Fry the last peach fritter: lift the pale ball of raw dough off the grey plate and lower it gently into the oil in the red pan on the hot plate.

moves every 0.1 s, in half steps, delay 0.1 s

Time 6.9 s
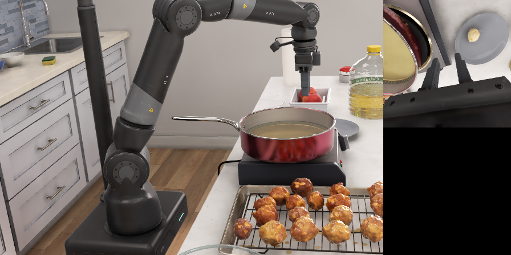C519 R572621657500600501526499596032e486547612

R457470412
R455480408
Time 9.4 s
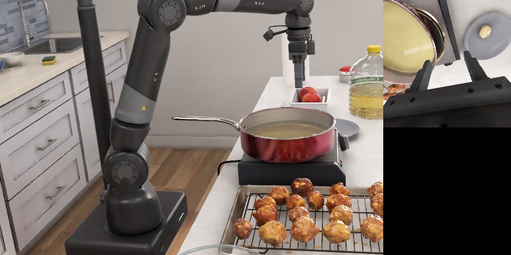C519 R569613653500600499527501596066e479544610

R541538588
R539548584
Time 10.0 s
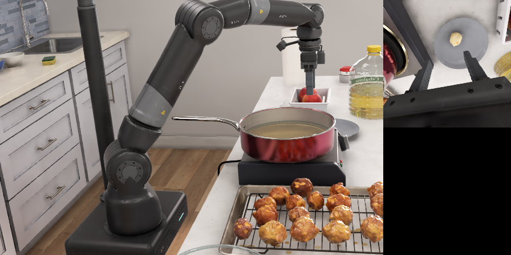C519 R581629680500600499526501596066e500557622

R509566517
R503546506
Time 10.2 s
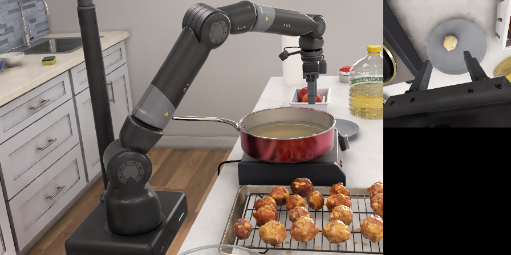C519 R583638684500600499526501596066e504560624

R501522501
hold
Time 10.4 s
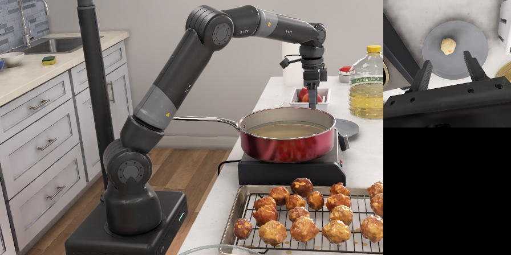C519 R583643684501600499526500596066e506561625

hold
hold
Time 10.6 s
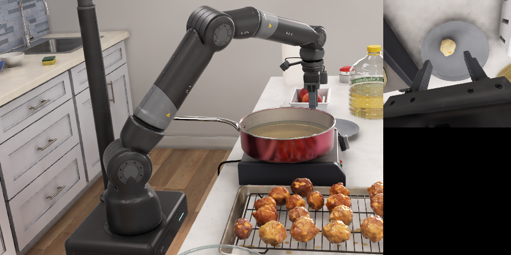C519 R584644685501600499526500596066e506561625

hold
R500516500e510506495
R500536500
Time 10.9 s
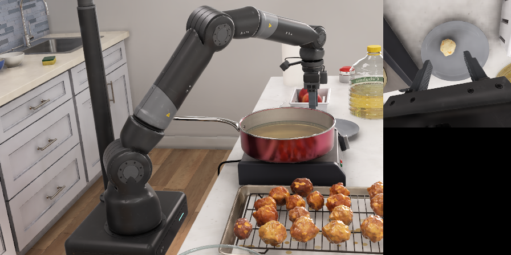C519 R584645685501600500526500596066e506561625

R500556500501500501500
R500564503
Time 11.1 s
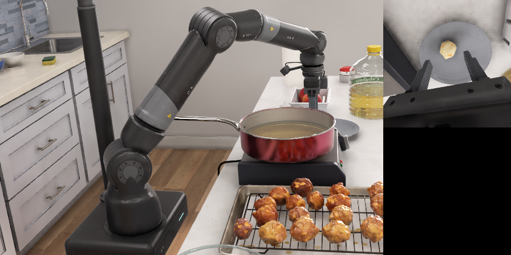C519 R584649685501600500526500596066e507562624

R501560501
R500544500
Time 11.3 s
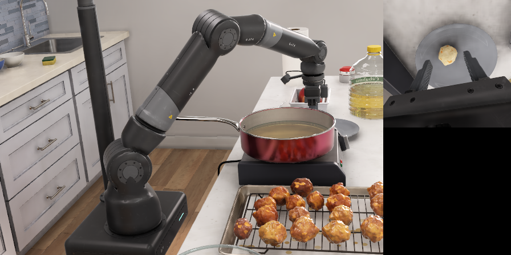C519 R584657685500600500526500596066e509564625

R499532499
R500522500
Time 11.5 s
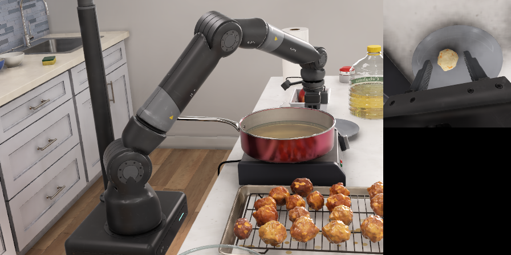C519 R584661685500600500526500596066e511565626

hold
R500502500
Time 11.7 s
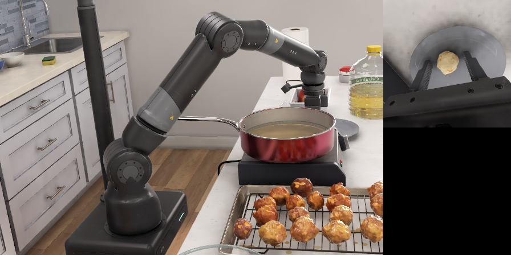C519 R584663685500600500526500596066e511566626

R500500500500500500464
hold
hold
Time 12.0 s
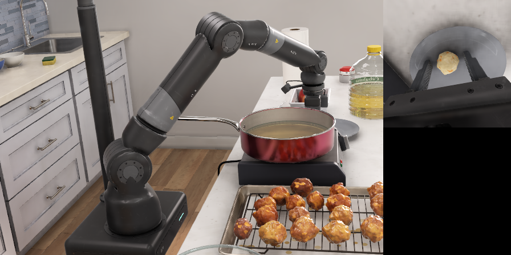C519 R584663685500600500526500596066e512566626

hold
hold
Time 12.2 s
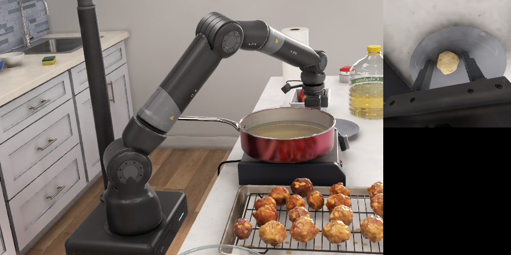C519 R584663685500600500526500597056e512566626

hold
hold
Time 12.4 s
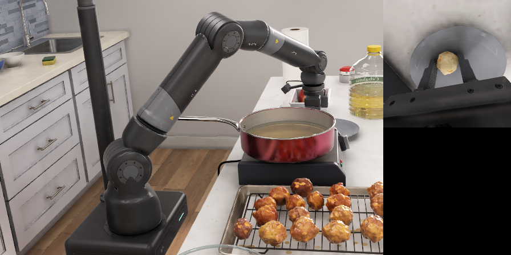C519 R584663685500600500526500596038e512566626

hold
hold
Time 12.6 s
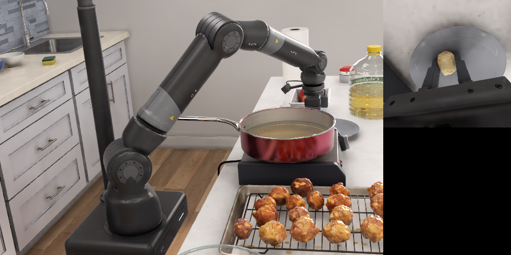C519 R584663685500600500526500596031e512566626

hold
R497484497
R496464493
R492444482
